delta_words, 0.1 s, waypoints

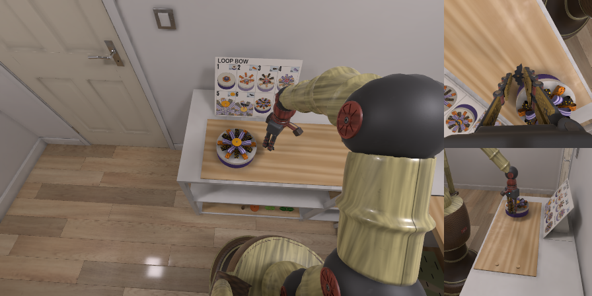R 218 742 460, 0 100 1, -64 1 -77, 28. Base. Camera 851, 0 86 50, 100 0 0

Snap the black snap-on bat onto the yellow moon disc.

R left 26 up 21 away 2 cw 31 close 6 B500500500
